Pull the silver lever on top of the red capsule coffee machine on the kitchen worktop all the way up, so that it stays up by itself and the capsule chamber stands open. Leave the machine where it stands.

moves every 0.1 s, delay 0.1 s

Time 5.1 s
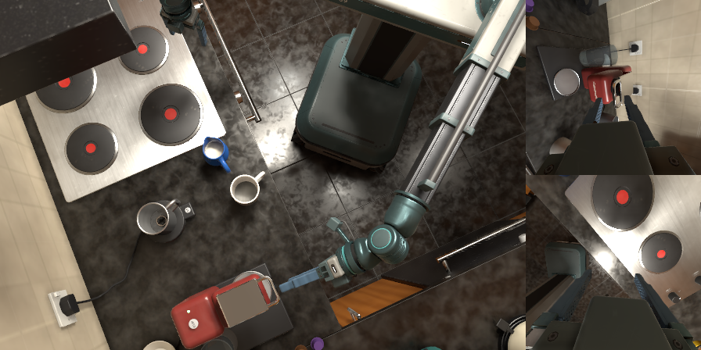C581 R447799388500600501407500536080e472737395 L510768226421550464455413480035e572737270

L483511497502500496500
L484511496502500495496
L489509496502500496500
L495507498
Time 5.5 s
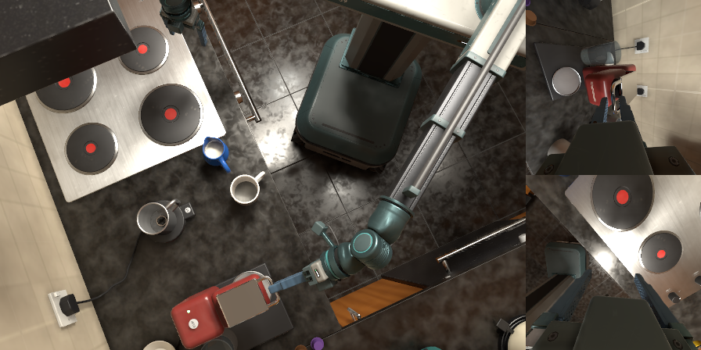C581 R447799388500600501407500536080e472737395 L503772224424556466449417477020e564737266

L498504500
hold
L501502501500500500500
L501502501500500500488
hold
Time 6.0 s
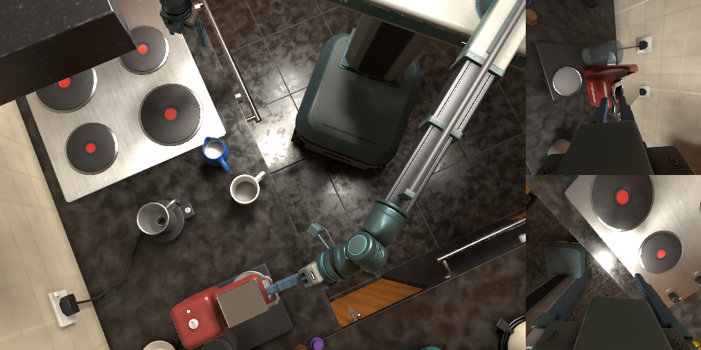C581 R447799388500600501407500536080e472737395 L503772224425557466449418476020e563737266

hold
hold
L502502501500500500497
hold
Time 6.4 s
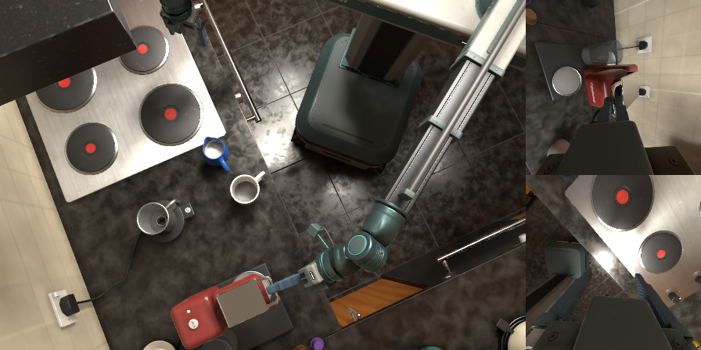C581 R447799388500600501407500536080e472737395 L503772224425556466449417476007e563737266

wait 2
L500496500498500503500
L498489499497500506500
L494480497495500510500
L490474495494500513500
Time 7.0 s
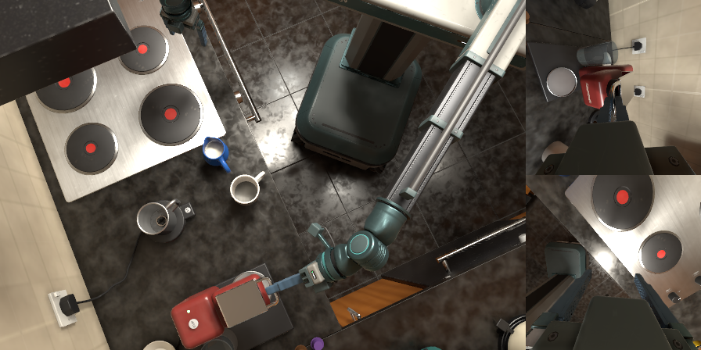C581 R447799388500600501407500536080e472737395 L501766223419547464458412481007e564737267

L486471493494500514500
L484471492494500514500
L481474491494500512500
L479476490495500511500
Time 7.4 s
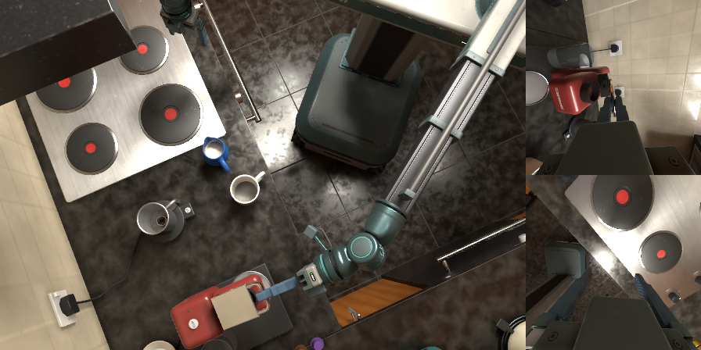C581 R447799388500600501407500536080e472737395 L494756220413530461472405488008e562737265

L477479489496499510500
L476482489497499509500
L475486488498499507500
L475489488498499506500
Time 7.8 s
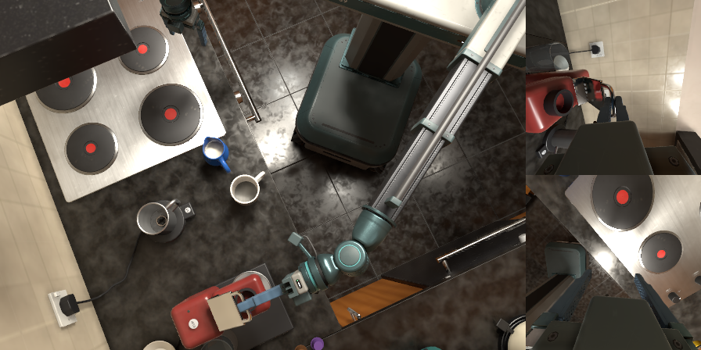C581 R447799388500600501407500536080e472737395 L484748216410518460484402493008e554737261

L474492488499499504500
L474495488500499503500
L477498489
L482500491
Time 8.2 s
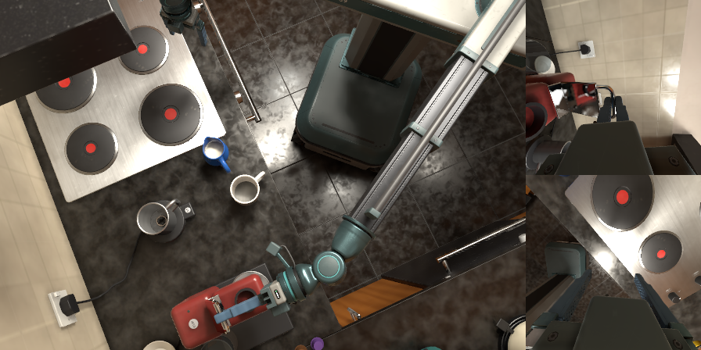C581 R447799388500600501407500536080e472737395 L473745211410514459487401495007e544737256

R501501500 L488501494
L493502496
L497501498
L500501500501500501500
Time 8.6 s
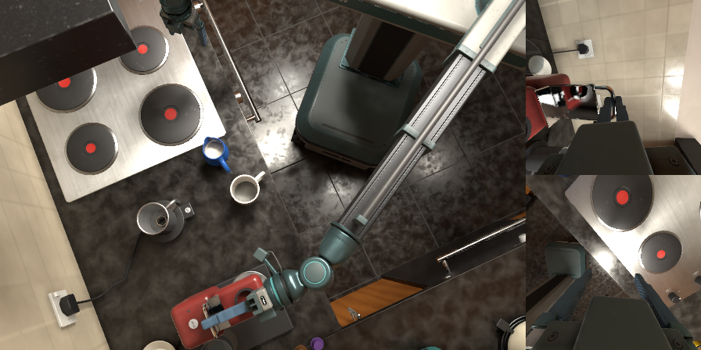C581 R447799388500600501407500536080e472737395 L469746209410514459487401495007e540737254

hold
hold
L501501501500500500500
hold
hold
hold
L501501501501500500515
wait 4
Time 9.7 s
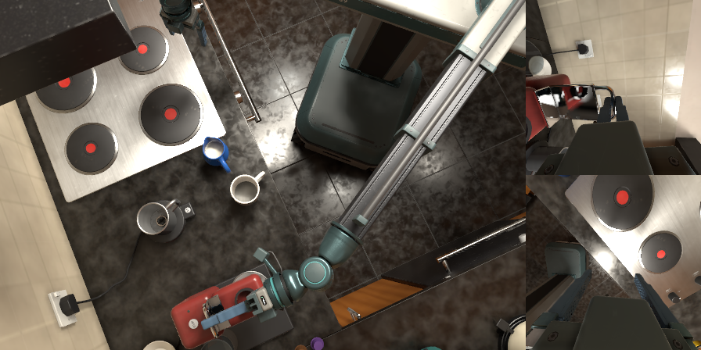C581 R447799388500600501407500536080e472737395 L469746209410514460486401495019e540737254

hold
L501501500500500500500
hold
L502501501
hold
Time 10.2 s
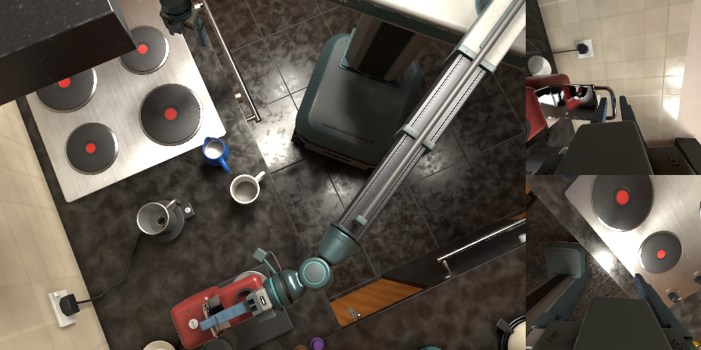C581 R447799388500600501407500536080e472737395 L469746209410514460487401495022e540737254

hold
L512499505501500501500
L525497510500499502500
L538497517500499502500
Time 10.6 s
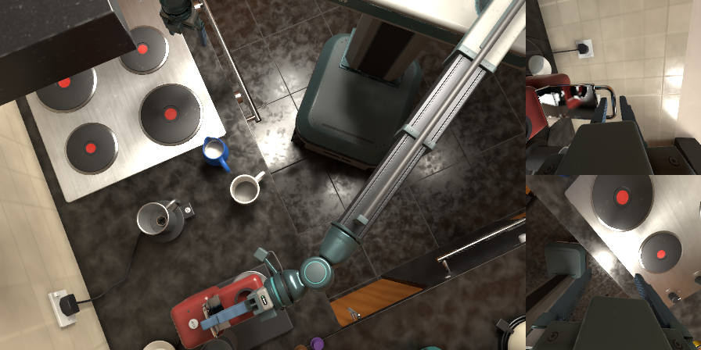C581 R447799388500600501407500536080e472737395 L474745211410513459488401495022e545737256

L544497521499500502540
L547498521499500501540
L545500520500500501540
L536501516500501501540
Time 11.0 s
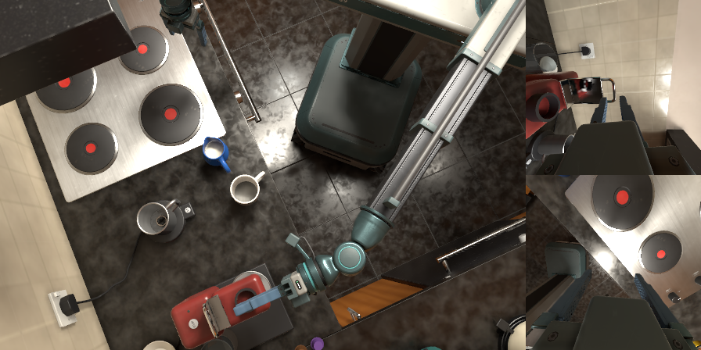C581 R447799388500600501407500536080e472737395 L490744218410511459490401495024e562737266

L525501511500500500540
L513501506500500500535
hold
hold
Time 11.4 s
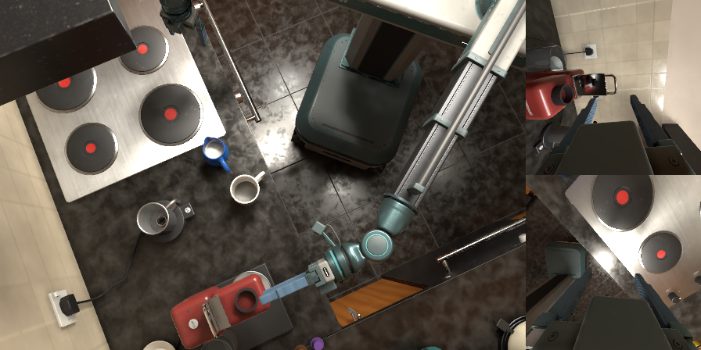C581 R447799388500600501407500536080e472737395 L499744222409511459490401495072e568737269

hold
hold
hold
hold
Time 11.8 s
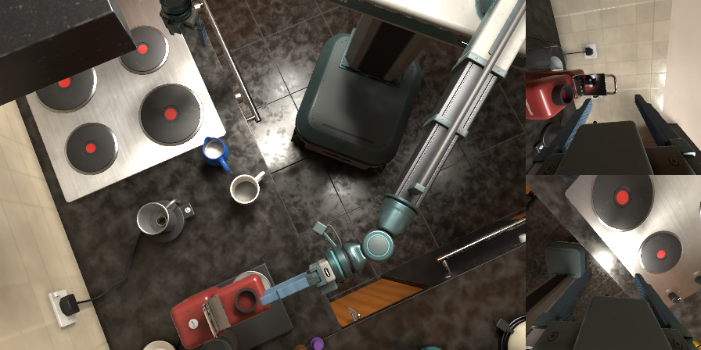C581 R447799388500600501407500536080e472737395 L499744222409511459490401495080e568737269

hold
hold
hold
hold
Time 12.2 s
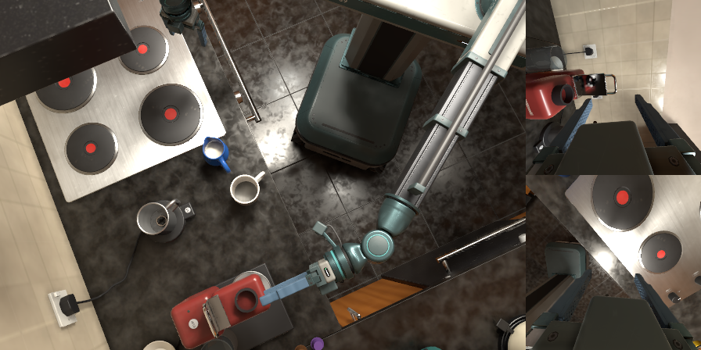C581 R447799388500600501407500536080e472737395 L499744222409511459490401495080e568737269

done
